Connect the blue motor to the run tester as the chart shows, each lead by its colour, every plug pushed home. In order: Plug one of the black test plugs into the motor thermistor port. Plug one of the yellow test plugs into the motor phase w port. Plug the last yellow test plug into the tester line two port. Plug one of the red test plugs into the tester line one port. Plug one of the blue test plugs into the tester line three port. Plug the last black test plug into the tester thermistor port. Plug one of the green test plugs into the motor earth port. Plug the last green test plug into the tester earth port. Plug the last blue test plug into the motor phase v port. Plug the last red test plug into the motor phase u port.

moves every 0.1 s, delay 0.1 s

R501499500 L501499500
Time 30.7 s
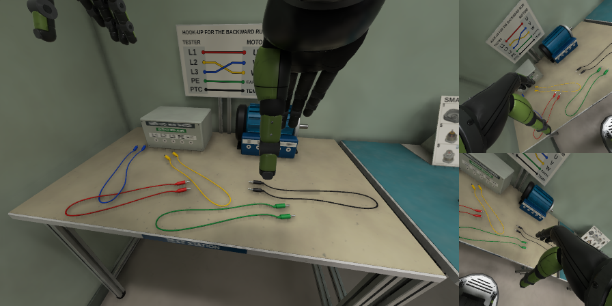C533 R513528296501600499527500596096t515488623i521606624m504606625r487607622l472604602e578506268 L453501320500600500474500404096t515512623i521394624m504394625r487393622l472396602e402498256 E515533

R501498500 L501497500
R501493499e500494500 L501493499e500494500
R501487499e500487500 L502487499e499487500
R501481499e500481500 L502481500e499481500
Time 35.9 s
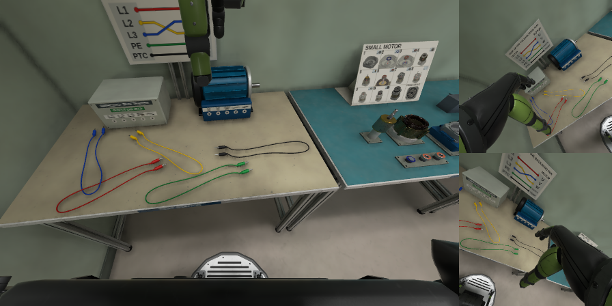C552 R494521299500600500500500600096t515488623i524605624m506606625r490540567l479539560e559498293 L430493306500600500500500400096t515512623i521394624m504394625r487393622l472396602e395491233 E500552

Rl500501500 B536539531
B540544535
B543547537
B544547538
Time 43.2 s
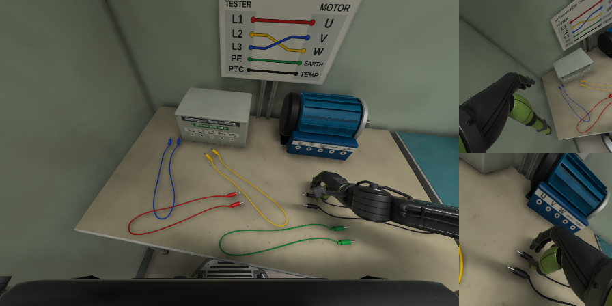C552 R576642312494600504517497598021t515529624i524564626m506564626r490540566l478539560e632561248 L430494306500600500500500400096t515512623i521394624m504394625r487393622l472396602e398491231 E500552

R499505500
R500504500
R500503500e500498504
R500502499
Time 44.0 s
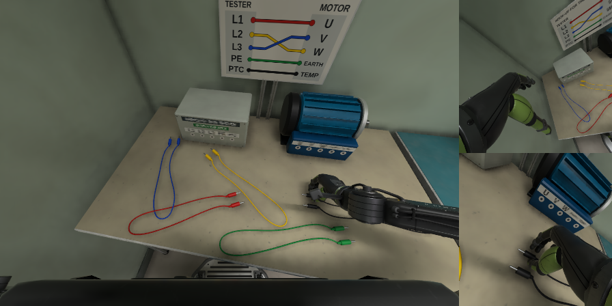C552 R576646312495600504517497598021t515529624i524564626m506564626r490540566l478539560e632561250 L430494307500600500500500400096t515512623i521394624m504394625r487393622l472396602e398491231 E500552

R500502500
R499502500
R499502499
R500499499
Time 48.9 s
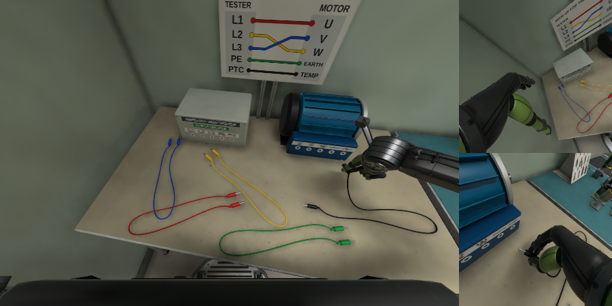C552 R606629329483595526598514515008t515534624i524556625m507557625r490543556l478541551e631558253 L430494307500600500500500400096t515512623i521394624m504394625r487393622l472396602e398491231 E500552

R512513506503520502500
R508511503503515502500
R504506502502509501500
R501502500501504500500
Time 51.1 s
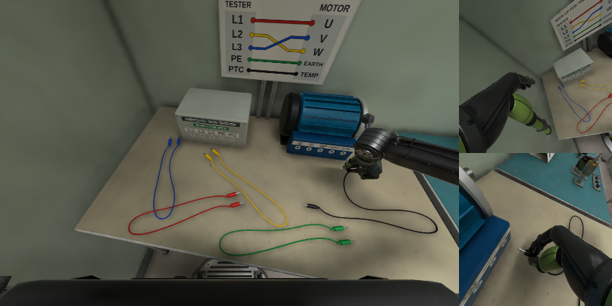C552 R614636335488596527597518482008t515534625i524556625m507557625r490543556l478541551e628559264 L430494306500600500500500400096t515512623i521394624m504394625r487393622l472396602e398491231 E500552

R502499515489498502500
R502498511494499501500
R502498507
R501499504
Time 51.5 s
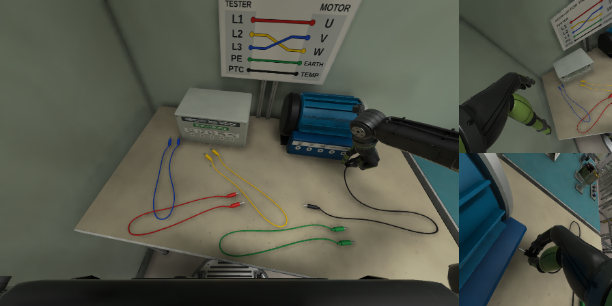C552 R615637341484598509597518481008t515534625i524556625m507557625r490543556l478541551e623560273 L430494306500600499500499400096t515512623i521394624m504394625r487393622l472396602e398491230 E500552

R500499503
R500499503
R500499503
hold
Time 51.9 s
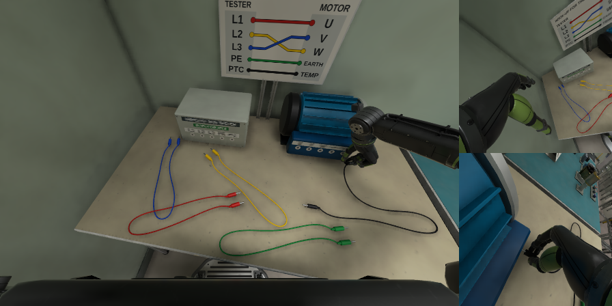C552 R615637343484598509597518481008t515534625i524556625m507557625r490543556l478541551e622560275 L430494306500600500500500400096t515512623i521394624m504394625r487393622l472396602e398491231 E500552

R499498500
hold
hold
hold
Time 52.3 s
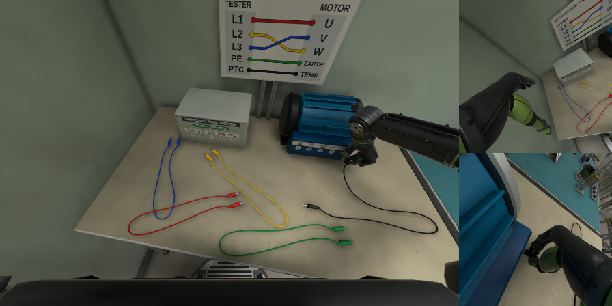C552 R615637344484598509597518481008t515534625i524556625m507557625r490543556l478541551e622560276 L430494306500600500500500400096t515512623i521394624m504394625r487393622l472396602e398491230 E500552

R501499502500499500500t504525490i497487494m498488494
R501498504t504526489i497486494
R501498504
R500498504
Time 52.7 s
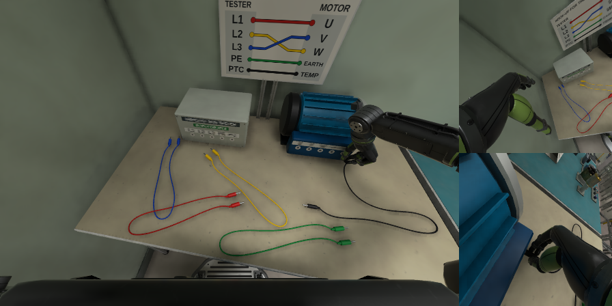C552 R616636345484598508597518481007t515534624i523556625m505557625r490543556l478541551e621560276 L430494306500600500500500400096t515512623i521394624m504394625r487393622l472396602e398491231 E500552

R500499504t505526490
hold
hold
hold
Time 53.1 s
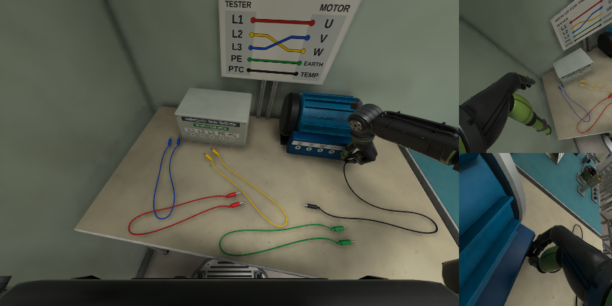C552 R616637346484598508597518481007t514534624i523556625m505557625r490543556l478541551e621560277 L430494307500600500500500400096t515512623i521394624m504394625r487393622l472396602e398491231 E500552

R499498501501501500500t506530487i497485493m500486493
R499498502502501500500t506532486i497484493m500485492
R500498504502501500500
R500498505502501500500i496483492
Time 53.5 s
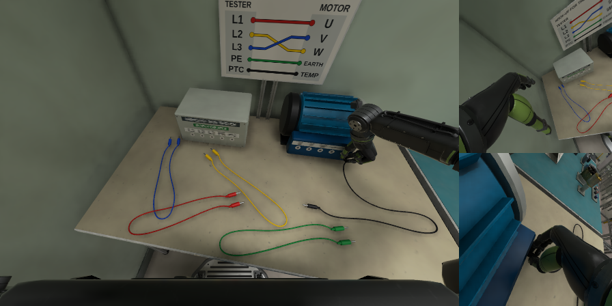C552 R616637346484598509596518481007t514534624i524556625m504557625r490543556l478541551e621560278 L430494306500600500500500400096t515512623i521394624m504394625r487393622l472396602e398491231 E500552

R500498508503501500500i496483493
R500498511503501499500t507533485
R501498512
R500498510502500500500
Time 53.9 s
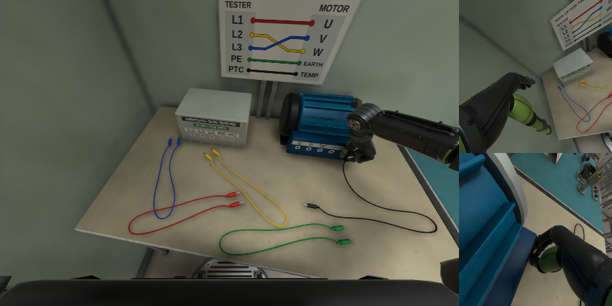C552 R617636349485598512596517479007t513534624i524555625m504557625r490543556l478541551e620561279 L430494306500600500500500400096t515512623i521394624m504394625r487393622l472396602e398491231 E500552

R499498504
R498498499502498500500e503495496
R499498498502497500500
R499498497501497500500
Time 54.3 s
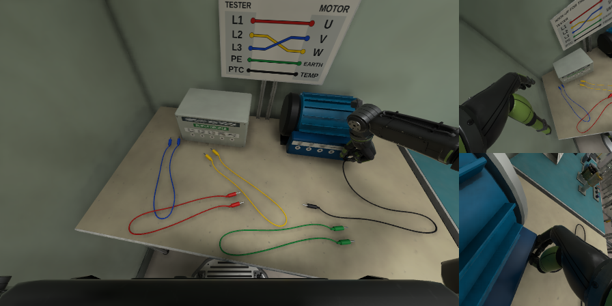C552 R616637348485598513597518481007t514534624i525555626m504556625r490543556l478541551e620561278 L430494306500600500500500400096t515512623i521394624m504394625r487393622l472396602e397491231 E500552

hold
hold
Ri495482491
hold
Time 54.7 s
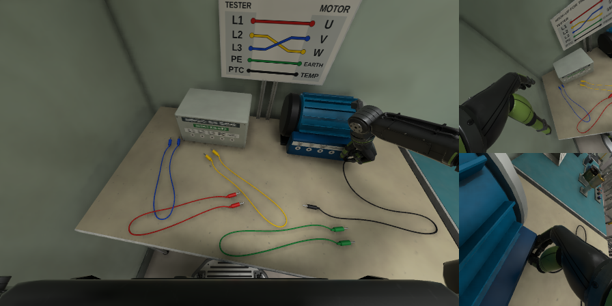C552 R616637347484598513597518483007t515534625i525556626m504556625r490543556l478541551e621560277 L430494306500600500500500400096t515512623i521394624m504394625r487393622l472396602e397491230 E500552

Rt504525490i496486494m501489494
Rt501509498i498495499m501496499
Rt500499500i500501500m500501500
Rt500497500i500503500m499503500
Rt500496499i500505499m499505499
Rt500494499i500510499m501509499r500498504l500500503
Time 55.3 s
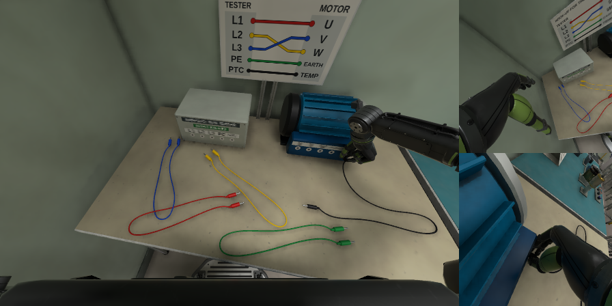C552 R616637347484598513597518483011t515532625i525558626m504558625r490543556l478541551e621560277 L430494306500600500500500400096t515512623i521394624m504394625r487393622l472396602e397491230 E500552

Rt500497500i499507500m502506501r500499504l500499503
Rt500499500i499504500m502503501r500498507l501498506
Rt500501500i499500500l500499503
R500497499m501500500r500500504l500500503
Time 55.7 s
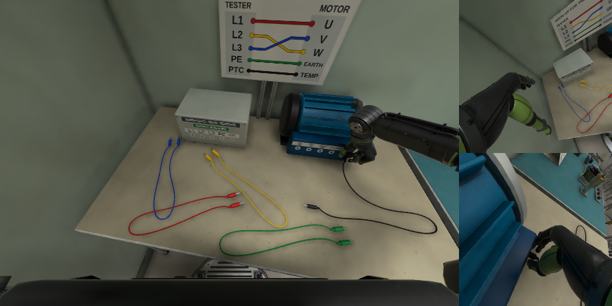C552 R616637347484598513597518483023t515528624i524566625m505565626r490541561l479540556e621560277 L430494306500600500500500400096t515512623i521394624m504394625r487393622l472396602e397491230 E500552

R500493498t500501500i500499500m501500500r500500502l500500502
R500481494r500500502
R497472492
R479479495499496499500r500500502l500500501
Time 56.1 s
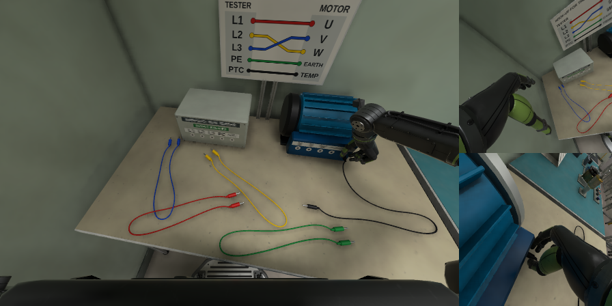C552 R616633346484598513597518483021t515529624i524565625m506565626r490541564l478540558e622559275 L430494306500600499500499400096t515512623i521394624m504394625r487393622l472396602e397491230 E500552

R458491501499492498500
R448498505499490497500e486498523
R447499506499490497500
R448498505499490498500l501499501
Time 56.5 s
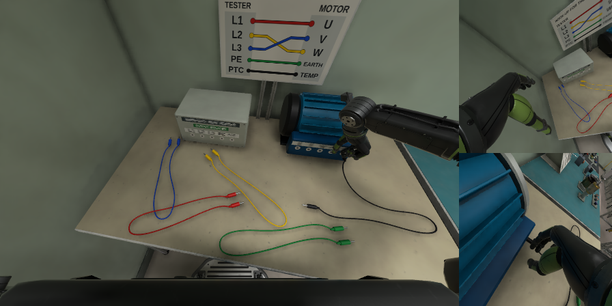C552 R599627347486599510599515495021t515529624i524565625m506565625r490541566l478540559e617556282 L430494306500600500500500400096t515512623i521394624m504394625r487393622l472396602e398491231 E500552

R449499504500490498500
R449500504500490498500
R449499505500490498500e473499527
R449499505500490498500e470498527
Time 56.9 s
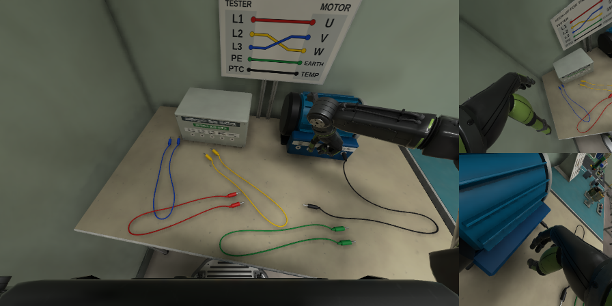C552 R580627349488599508599512508021t515529624i524565625m506565625r490541566l479539560e611557290 L430493306500600500500500400096t515512623i521394624m504394625r487393622l472396602e398491230 E500552

R448500505500490498500e469501525
R449501504500490498500e466504524
R449500505500490497500e465503522
R449501505500490497500e462502521
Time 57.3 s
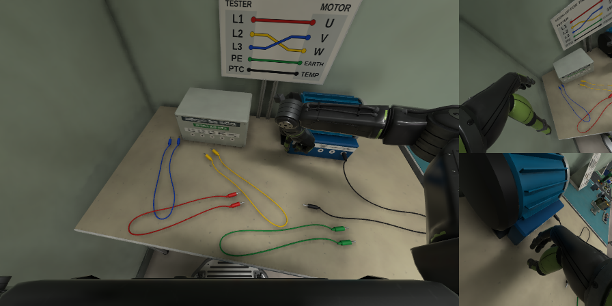C552 R557628352490599506597508522021t515529624i524565625m506565625r490541566l479539560e597558301 L430494306500600499500499400096t515512623i521394624m504394625r487393622l472396602e398491230 E500552

R449503504500490498500e460503519
R449502504501490498500
R450502504501490498500
R450504504501490498500
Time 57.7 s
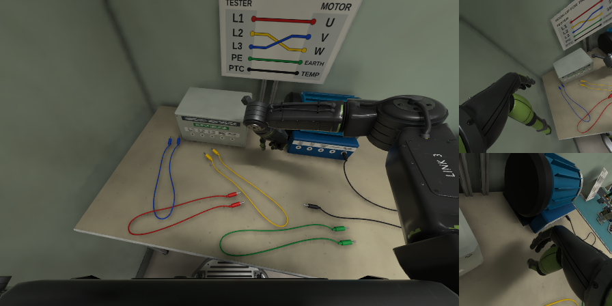C552 R535628354494600505593504537021t515529624i524565625m506565625r490541566l479539560e580558309 L430493306500600500500500400096t515512623i521394624m504394625r487393622l472396602e398491230 E500552

R450505504501490498500e456506508
R450506504501490498500e455504505
R451507504501490498500e455505502
R451509505502490498500
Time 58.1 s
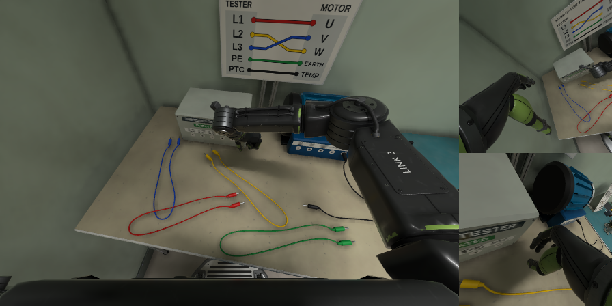C552 R513632356497600505586501551021t515529624i524565625m506565625r490541566l479539560e560562313 L430494306500600500500500400096t515512623i521394624m504394625r487393622l472396602e398491230 E500552

R453510505502490499500e456519496
R462510503501492499500e466523493
R473509501501494499500e476521492
R485506501502496500500e484514495
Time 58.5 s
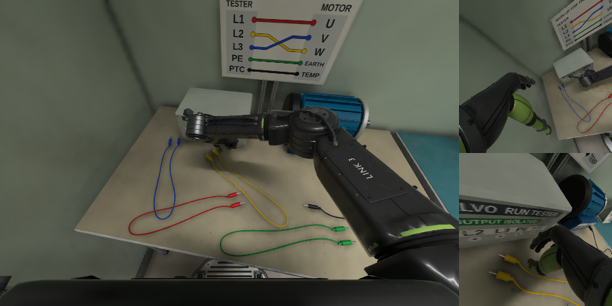C552 R493636359499600506578497562021t515529624i524565625m506565625r490541566l479539560e542568311 L431494306501600500500500400096t515512623i521394624m504394625r487393622l472396602e399491230 E500552

R493503500e494510496
hold
R501499499500500500500
hold
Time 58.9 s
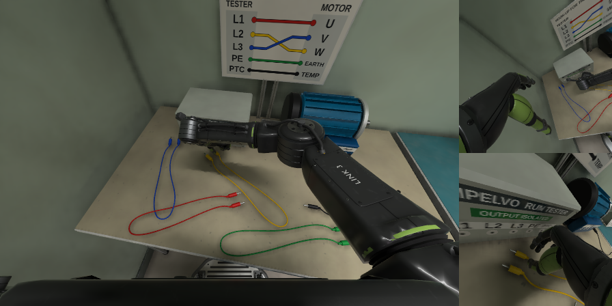C552 R488638359499600507576496565021t515529624i524565625m506565625r490541566l479539560e538573310 L431494306500600500500500400096t515512623i521394624m504394625r487393622l472396602e399491230 E500552

hold
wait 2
R502499500
R503499500
R502499499
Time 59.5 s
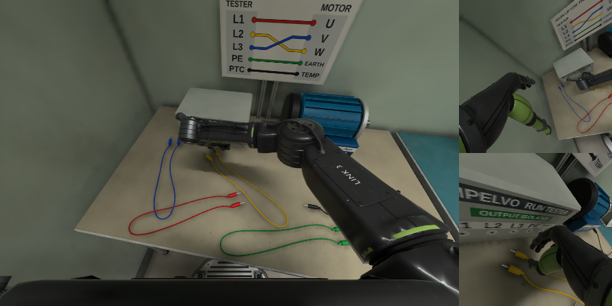C552 R489638359499600507576496565021t515529624i524565625m506565625r490541566l479539560e538573310 L431494306500600500500500400096t515512623i521394624m504394625r487393622l472396602e399491230 E500552

hold
hold
R498507505500496500500
R495515510500492500500e493514495
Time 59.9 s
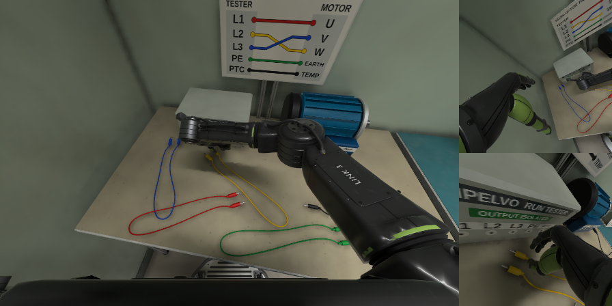C552 R489639360499600507576496565021t515529624i524565625m506565625r490541566l479539560e538573310 L431494306500600500500500400096t515512623i521394624m504394625r487393622l472396602e399491230 E500552

R496516507e495518493
R499513501e496516494
R500509499e498511495
R501506499e497507497
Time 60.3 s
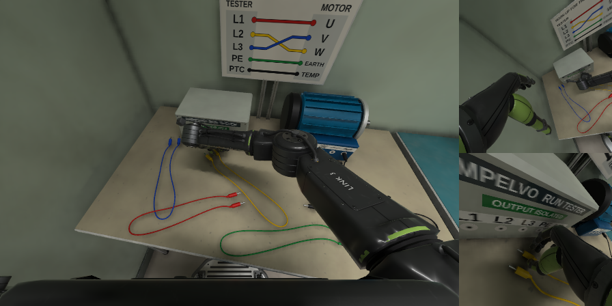C552 R487646362499600506571496570021t515529624i524565625m506565625r490541566l479539560e536579307 L431494306500600500500500400096t515512623i521394624m504394625r487393622l472396602e399491230 E500552

R501504499e499507497
R501503499e499507497
hold
hold
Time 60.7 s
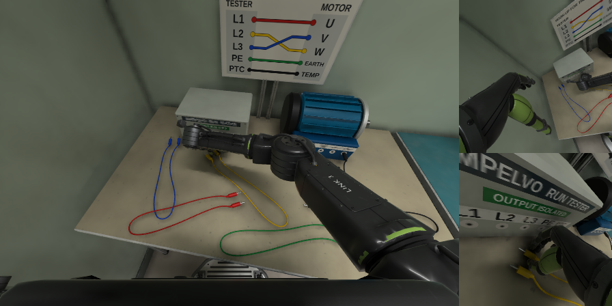C552 R487647362499600507571496570021t515529624i524565625m506565625r490541566l479539560e536582307 L431494306500600500500500400096t515512623i521394624m504394625r487393622l472396602e399491230 E500552

hold
R500501499t500505500i500495500m500495500
hold
R500501499i500495500m500495500
Rt501505500i500495500m500495500
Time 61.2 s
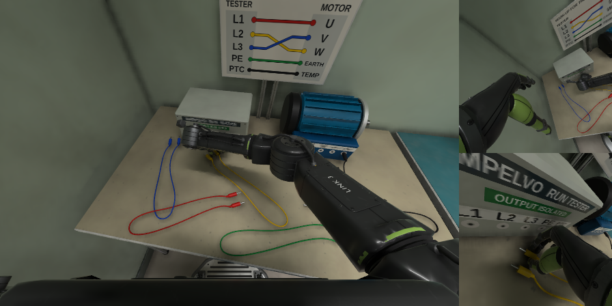C552 R486647362499600506571496570015t514531625i524560625m506561625r490541566l479539560e536582307 L431494306500600500500500400096t515512623i521394624m504394625r487393622l472396602e399491231 E500552

Rt501506500i500495500m500495500
Ri500495500m500494500
Rt502506498i499498499m500498499
Rt502513496i499496498m500496497r500500498l500501498
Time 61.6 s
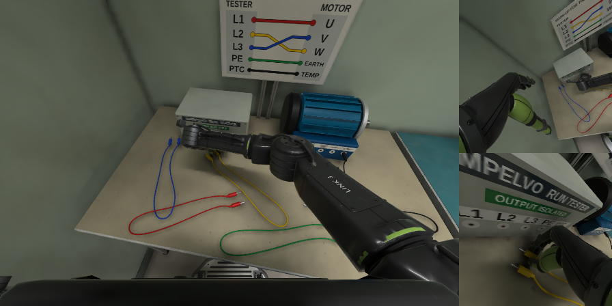C552 R486647363499600506571496570010t514531625i524557626m506557626r490541566l479539560e535582307 L431494306500600500500500400096t515512623i521394624m504394625r487393622l472396602e399491231 E500552

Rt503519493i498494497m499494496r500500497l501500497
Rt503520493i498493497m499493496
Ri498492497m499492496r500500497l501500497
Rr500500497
